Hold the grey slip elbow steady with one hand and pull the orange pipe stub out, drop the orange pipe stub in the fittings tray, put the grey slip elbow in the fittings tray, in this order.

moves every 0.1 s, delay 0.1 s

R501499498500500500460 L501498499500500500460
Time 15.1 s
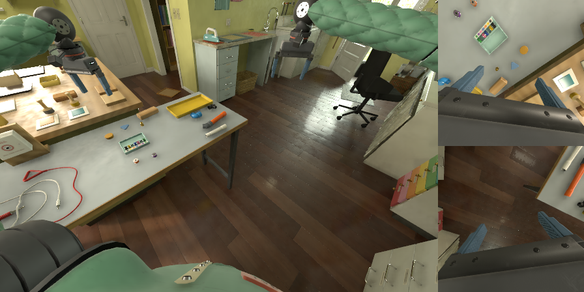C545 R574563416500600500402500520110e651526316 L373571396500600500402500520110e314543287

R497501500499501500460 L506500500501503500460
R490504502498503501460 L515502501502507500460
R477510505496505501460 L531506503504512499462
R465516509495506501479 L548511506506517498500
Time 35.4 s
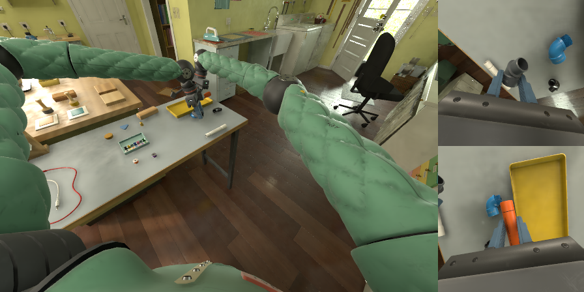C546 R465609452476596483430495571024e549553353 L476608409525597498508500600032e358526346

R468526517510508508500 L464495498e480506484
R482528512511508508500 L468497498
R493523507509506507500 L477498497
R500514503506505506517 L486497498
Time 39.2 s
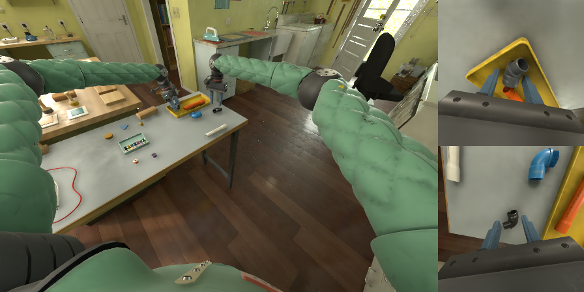C546 R495614448494599488409500542044e576549353 L435625454526597498508499600049e358539348

R498515496 L496480499e506495504
R498523496 L493469499
R499524496 L491461499
R499520496 L490458500
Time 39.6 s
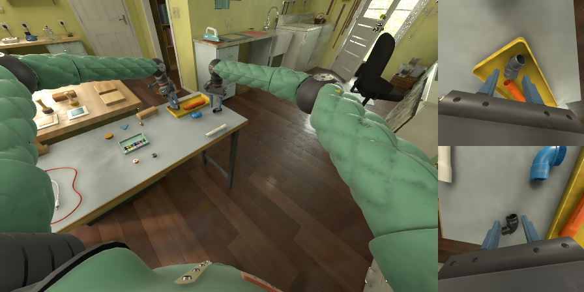C546 R494622447494599488409500542044e576552353 L433616454526597499508499600049e357536347

R500510497500500500460 L491462500e505492503
R501505497500500500460 L493468499e506492504
R501499498500500500460 L496478498
R499492501500502500472 L498489499
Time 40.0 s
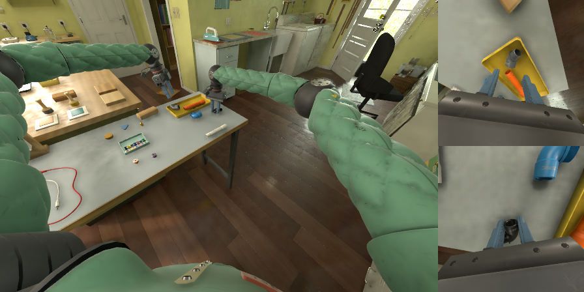C546 R494627446494599487409500542027e576556353 L429602455526597499508499600049e355531344

R496487505500505500500
R491487513500509500500
R486491519500511500500
R486499519501512500500 L501498498
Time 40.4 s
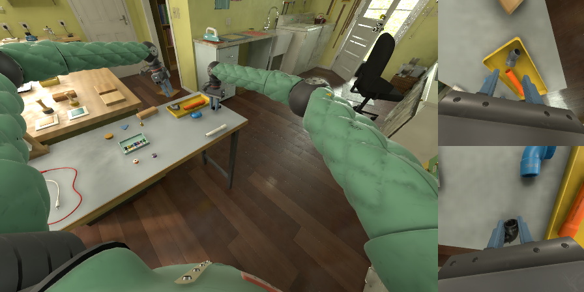C546 R491623451493599487413500550027e571555353 L429601455526597498508499600049e355531344

R489506515501511500500
R495509509501509500500
R498506503501507500513
R501503499
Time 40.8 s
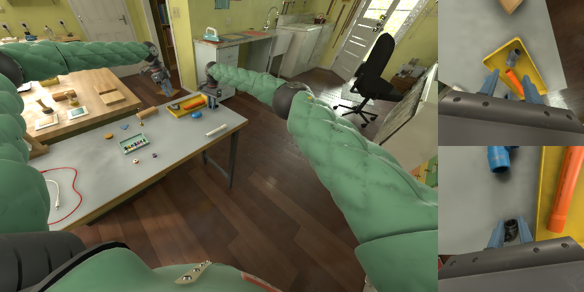C546 R487626457492599489421500562027e559558354 L429601455526597498508499600049e355531343

hold
L501498499
hold
hold
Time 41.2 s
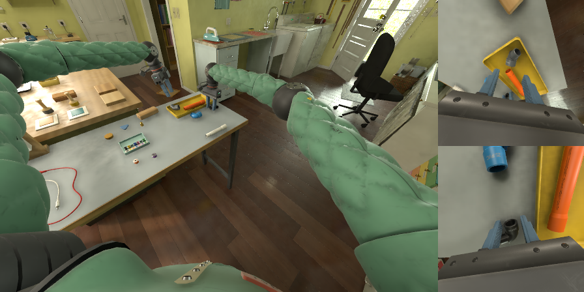C546 R487627457491599489423500563040e559559354 L429601455526597498508499600049e355531344

L501498498
R501498498
hold
R501497498
R502490499 L500498499
